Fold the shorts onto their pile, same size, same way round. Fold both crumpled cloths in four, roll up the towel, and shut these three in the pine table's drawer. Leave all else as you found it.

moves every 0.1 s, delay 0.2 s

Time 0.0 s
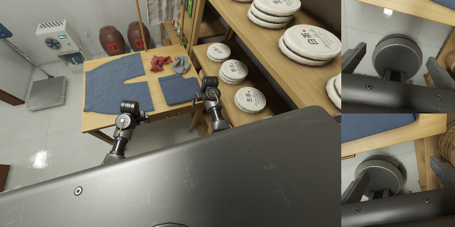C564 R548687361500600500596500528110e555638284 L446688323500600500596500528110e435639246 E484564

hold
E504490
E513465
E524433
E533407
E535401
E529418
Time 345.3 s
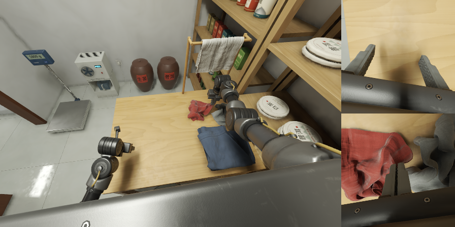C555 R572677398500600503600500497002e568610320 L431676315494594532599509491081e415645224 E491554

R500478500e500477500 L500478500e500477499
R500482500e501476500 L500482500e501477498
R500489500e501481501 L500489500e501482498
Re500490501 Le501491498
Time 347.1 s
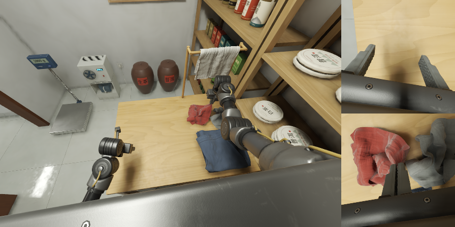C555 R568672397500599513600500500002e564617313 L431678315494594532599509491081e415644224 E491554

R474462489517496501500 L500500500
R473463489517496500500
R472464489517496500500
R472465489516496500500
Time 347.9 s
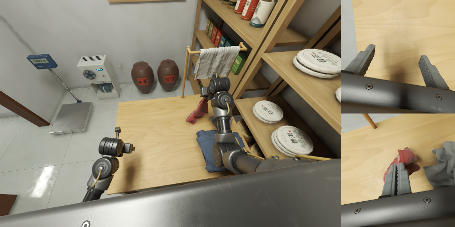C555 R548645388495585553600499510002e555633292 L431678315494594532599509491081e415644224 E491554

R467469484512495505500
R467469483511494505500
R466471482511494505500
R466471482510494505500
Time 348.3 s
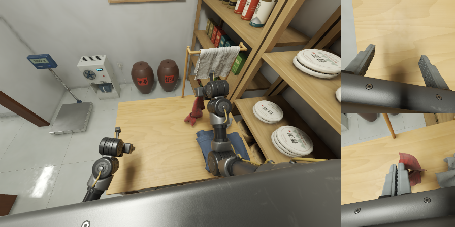C555 R536633383487575565599502516002e550636284 L431678315494594532599509491081e415644224 E491554

R465471482510495505500
R465470483511494505500
R464472484511494505500
R464472485511494506500
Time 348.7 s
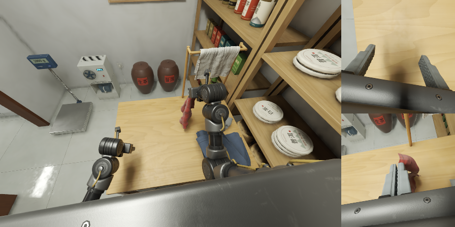C555 R522620375477563575597506525002e543638278 L431678315494594532599509491081e415644224 E491554

R462471487511494506500
R462471489510493506500
R461471491509493505500
R460471491509493506500
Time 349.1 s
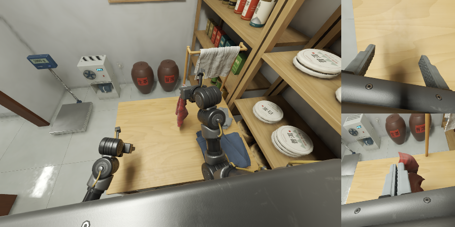C555 R510611370468551580594509532002e543639275 L431678315494594532599509491081e415644224 E491554

R461472491509492506500
R459472491509491507500e504494514
R459472491509492506500e521491527
R464475493508493504500e531489534
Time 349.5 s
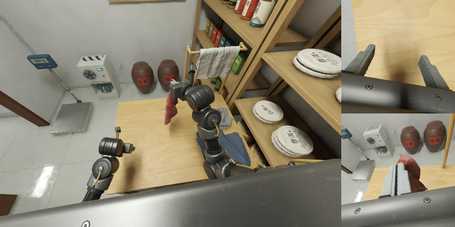C555 R495600367457539581590511542002e545638279 L431677315494594532599509491081e414644224 E491554

R469482494506494504500e508492520
R478485497505496503500e501494512
R483490497503497502500e497497506
R491494498502498501500e498499502
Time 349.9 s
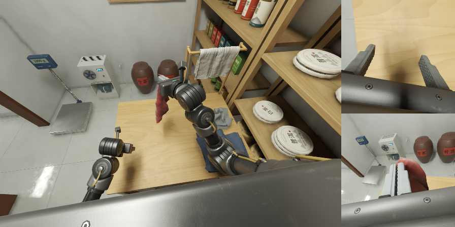C555 R483591365448528581585512551002e551635289 L431678315494594532599509491081e415644224 E491554

Re499500500
hold
hold
hold
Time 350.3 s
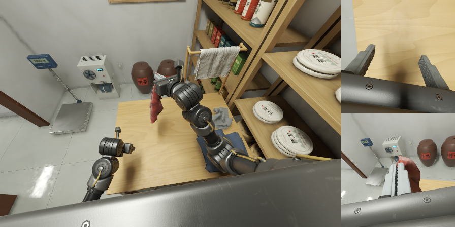C555 R480589364446526580584512553002e551634291 L431678315494594532599509491081e415644224 E491554

R499500499
hold
hold
hold
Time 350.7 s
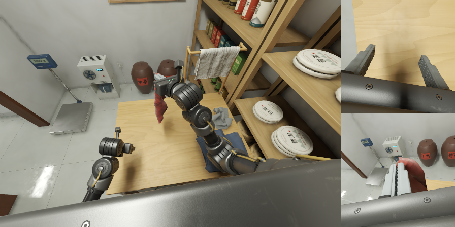C555 R480589364446526580584512553002e551634290 L431678315494594532599509491081e415644224 E491554

hold
hold
L502499501502501499500
L505498503504501499500
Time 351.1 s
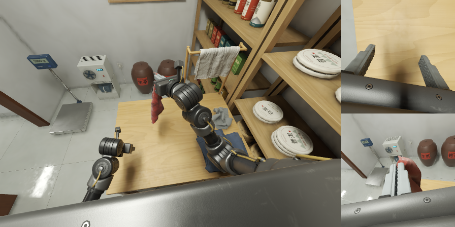C555 R480589364446526580584512553002e551634290 L431678315494594532599509491081e415644224 E491554

L509497504508502498500
L512496506511503497497
L516495508514504495500
L519493510516505495500
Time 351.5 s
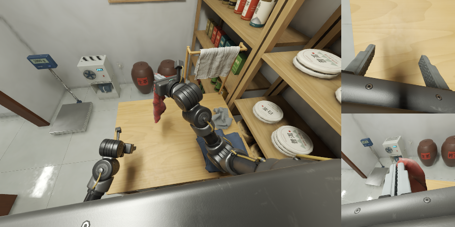C555 R480589364446526580584512553002e551634290 L433677316497592539599508490081e415644223 E491554

L520493511517505495500e554499474
L519492511518505495500e552497476
L519493510518505494500e539495479
L519492509518505494497e516496483
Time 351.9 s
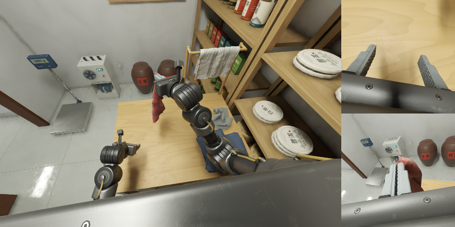C555 R480589364446526580584512553002e551634291 L440675320506582556599504485078e429644214 E491554

L519492509518505494500
L520492509518505494500
L520492509517506495500
L521491509517506495500
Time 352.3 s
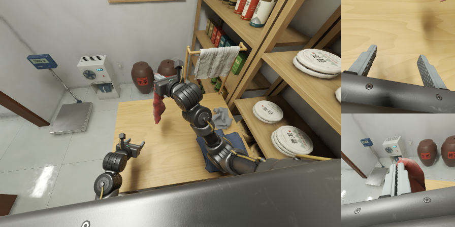C555 R480589364446526580584512553002e551634290 L447671324515566573598501479075e440643207 E491554

L520490509518506494500
L520491509518505494497
L520491508518505494500
L519491508517505494496
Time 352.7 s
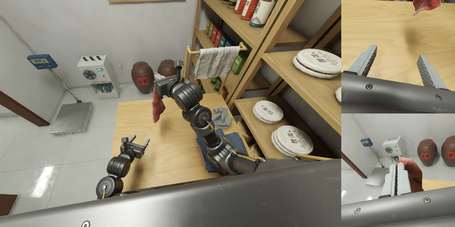C555 R480589364446526580584512553002e550634291 L455668327525547585596500472075e438642204 E491554

L517491506515505495500
L514493505513504496500
L511494504510503497500
L507496503507502498500
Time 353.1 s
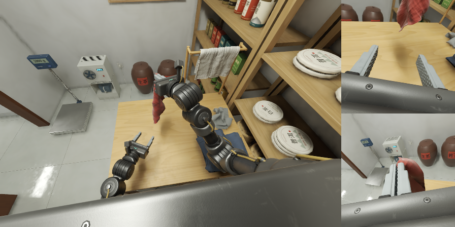C555 R480589364446526580584512553002e551634291 L462665330534524591594500465071e437642204 E491554

L504498501504501499500
L501499500
hold
hold
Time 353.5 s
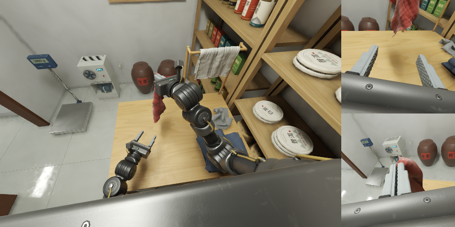C555 R480589364446526580584512553002e551634290 L464664331536517592593500464071e437642205 E491554

hold
hold
hold
hold
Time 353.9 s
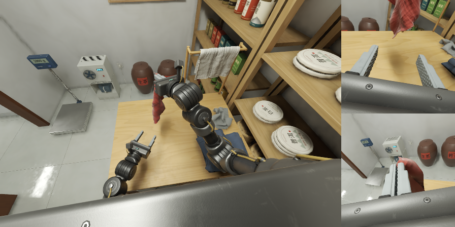C555 R480589364446526580584512553002e551634291 L464664331536517592593500464071e437642205 E491554

hold
hold
hold
hold
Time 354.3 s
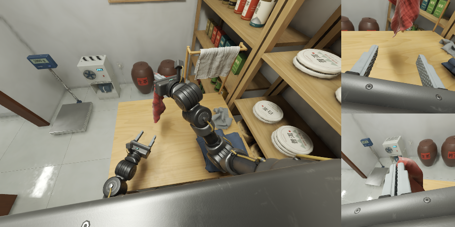C555 R480589364446526580584512553002e551634291 L464664331536517592593500464071e437642205 E491554

hold
hold
hold
hold
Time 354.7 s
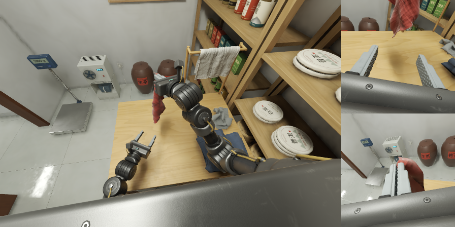C555 R480589364446526580584512553002e551634291 L464664331536517592593500464071e437642205 E491554

hold
hold
hold
hold
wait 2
